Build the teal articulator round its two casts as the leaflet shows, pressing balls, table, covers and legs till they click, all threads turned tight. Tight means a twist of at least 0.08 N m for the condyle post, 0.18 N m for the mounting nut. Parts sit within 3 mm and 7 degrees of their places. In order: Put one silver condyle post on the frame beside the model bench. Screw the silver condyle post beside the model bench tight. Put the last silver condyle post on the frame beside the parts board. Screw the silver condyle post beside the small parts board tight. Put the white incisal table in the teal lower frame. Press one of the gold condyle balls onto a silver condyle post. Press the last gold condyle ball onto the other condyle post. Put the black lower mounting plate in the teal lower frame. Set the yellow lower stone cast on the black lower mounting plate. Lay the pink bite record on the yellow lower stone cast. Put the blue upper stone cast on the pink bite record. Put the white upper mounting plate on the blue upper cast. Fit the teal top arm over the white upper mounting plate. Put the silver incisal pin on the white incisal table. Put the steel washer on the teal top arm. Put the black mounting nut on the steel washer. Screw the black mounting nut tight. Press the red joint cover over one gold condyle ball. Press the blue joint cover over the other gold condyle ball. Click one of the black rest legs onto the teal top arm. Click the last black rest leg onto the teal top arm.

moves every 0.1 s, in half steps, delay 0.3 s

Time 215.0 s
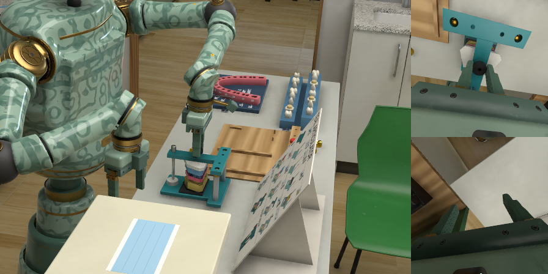C526 R463712596500600500550500586090e400675567 L504715663499600500468500405026e517637731

L500512500500614500500e504550506
L500512500500612500500
L500512500498612499500
L500512500498612499500
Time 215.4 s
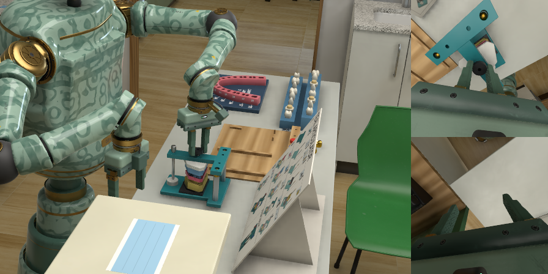C526 R463712596500600500550500586090e400675567 L504715663499600500408499461026e518646733

L500512500500612500500
L500512500501614498500
L500512500498612499500
L500512500500614500500
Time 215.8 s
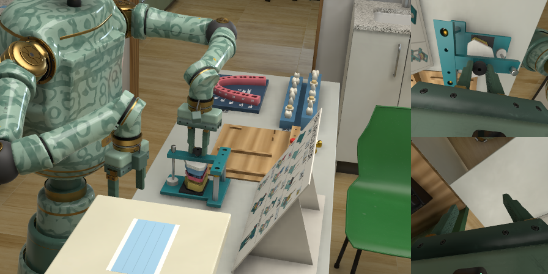C526 R463712596500600500550500586090e400675567 L504716663499600500410499543026e519653734

L500512500500612500500e495546502
L500512500498612499500
L499512502498614499500
L499512502500614500500
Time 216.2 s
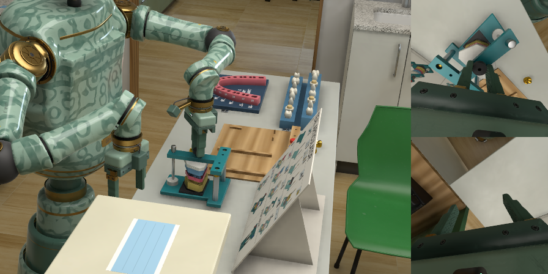C526 R463712596500600500550500586090e400675567 L504716663499600501472499596026e518659734

L500512500500612500500
L500512500500614500500e487546500
L499512502500614500500e485548499
L499512502500612500500
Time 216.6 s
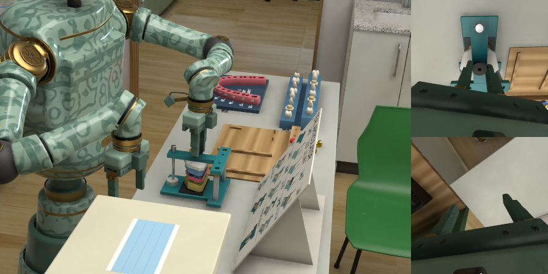C526 R463712596500600500550500586090e400675567 L504716663500600500562500578026e517668734

L499512502500614500500
L499512502500614500500
L499514502500614500500
L499512502500604500500e481542495
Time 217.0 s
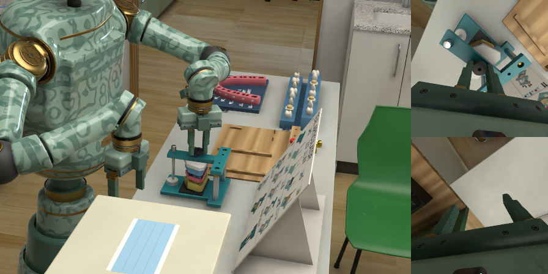C526 R463712596500600500551500586090e400675567 L504716663500600500599500516026e515674733

L499506502500566500500e485530494
L499502502500524500514
L499500502
hold
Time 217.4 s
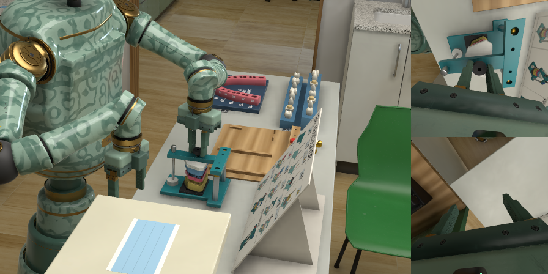C526 R463712596500600500550500586090e400675567 L504716663500600500582500442026e512680732

hold
L500500500500492500500
L500500500500452500500
L500498500500408500500
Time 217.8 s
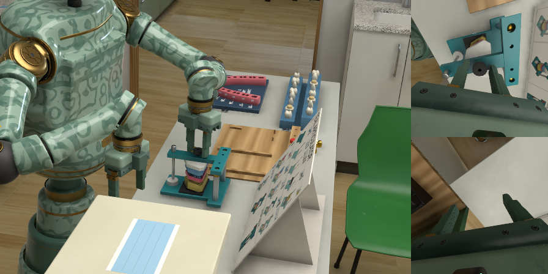C526 R464712596500600500550500586090e400675567 L504716663500600500579500438040e511682732

L500498500500386500500
L500498500500382500500e513466505
L499500502500382500500
L499500502500382500500
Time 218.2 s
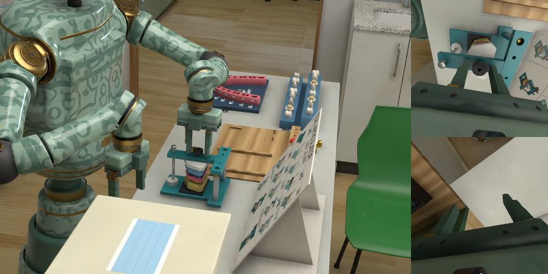C526 R464712596500600500550500586090e400675567 L504716663500600500598500480040e513678733

L500498500500382500500
L498498499500384500500e508470501
L498498499500384500500
L500498500500382500500
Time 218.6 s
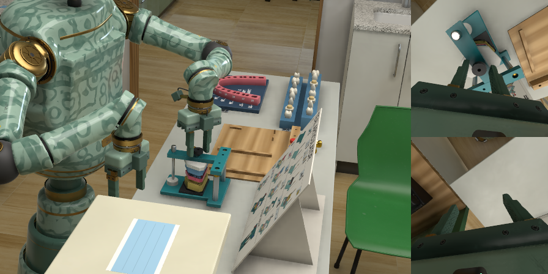C526 R464712596500600500550500586090e400675567 L504716663500600500569500572040e517668734

L499498502500384500500
L499500502500382500500
L500500500500382500500
L500498500500384500500e503472499
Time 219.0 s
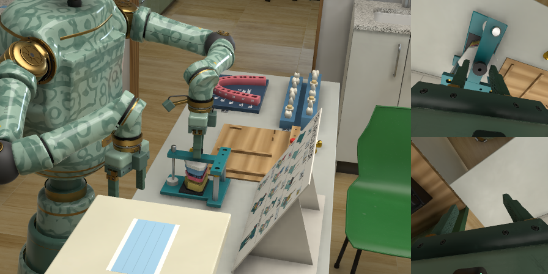C526 R464712596500600500550500586090e400675567 L504716663500600501499499600040e518663734

L497498501500384500500
L497500501500384500500
L500498500500384500500
L500498500500384500500
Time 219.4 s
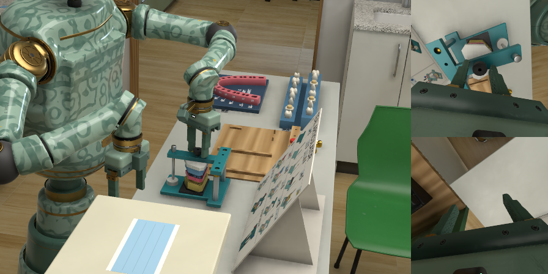C526 R464712596500600500550500586090e400675567 L504716663500600500422500562040e519655734

L500498500500382500500
L499498502500382500500
L499498502500384500500
L500500500498384499500
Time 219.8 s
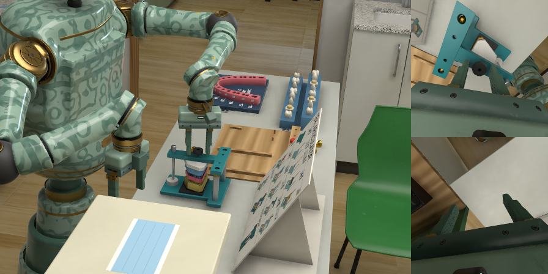C526 R464712596500600500550500586090e400675567 L504716663500600501402500479040e518647733

L498500499498382499500
L497498501500390500500e493474491
L499498502499412502500
L500500500499442502500
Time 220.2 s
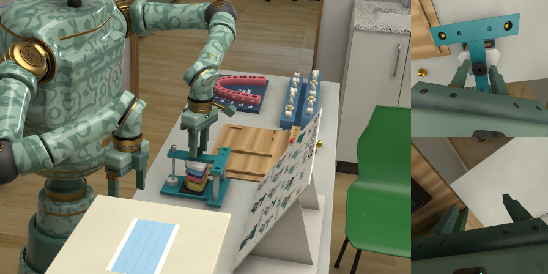C526 R464712596500600500550500586090e400675567 L504716663500600500465500406040e517637731

L500498500500472500500
hold
hold
L497500501
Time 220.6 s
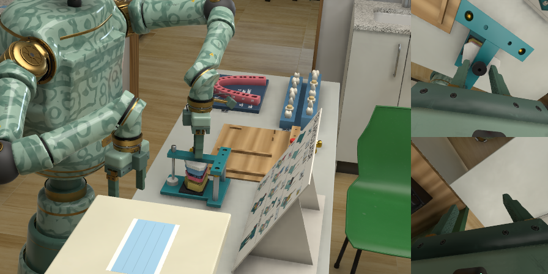C526 R464712596500600500551500586090e400675567 L504716663500600500511500401040e516634730

L497500501500500500460
hold
hold
hold
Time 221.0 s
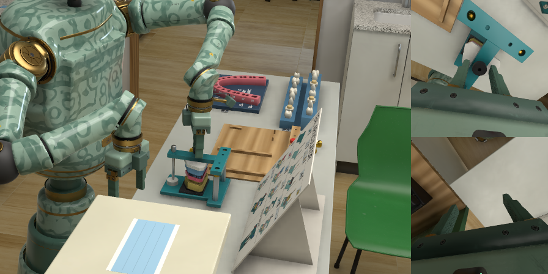C526 R464712596500600500550500586090e400675567 L504716663500600500512500401039e516634730

L500500500500508500500
L500506500500548500500
L500510500500588500500
L500512500500608500500
L500512500500612500500
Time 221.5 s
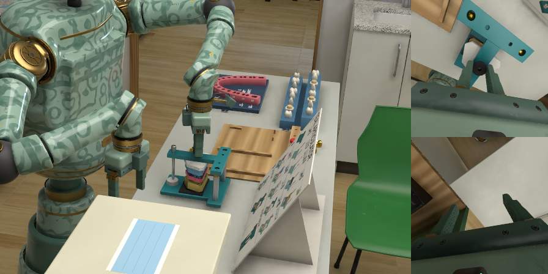C526 R464712596500600500550500586090e400675567 L504716663500600500510500400026e516634730

L500512500500614500500
L500512500500614500500
L500512500500612500500
L500512500500612500500
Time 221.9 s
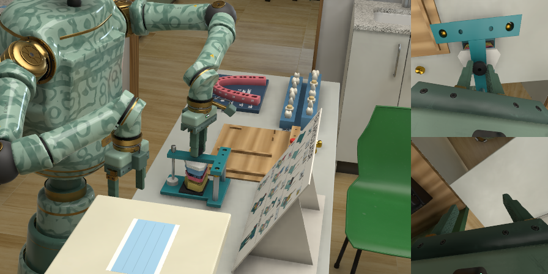C526 R463712596500600500550500586090e400675567 L504716663500600500432500427026e518643732

L500512500500612500500
L500512500500614500500
L500512500500612500500
L500512500500614500500
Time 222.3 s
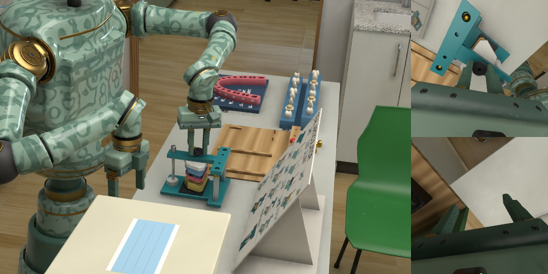C526 R464712596500600500550500586090e400675567 L504716663500600500400500502026e519650733

L500512500500614500500
L500512500500612500500
L499512502498612499500
L499512502498612499500
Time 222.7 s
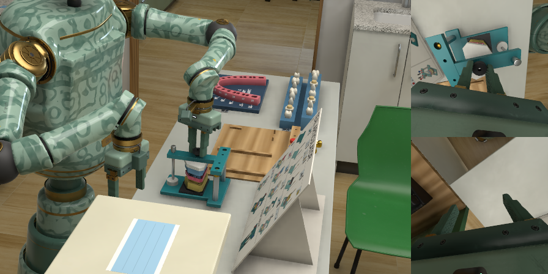C526 R463712596500600500550500586090e400675567 L504716663499600500428499569026e518655734

L500514500500612500500e493546502
L500514500500612500500e491548501
L500514500500612500500e491546501
L500514500500612500500
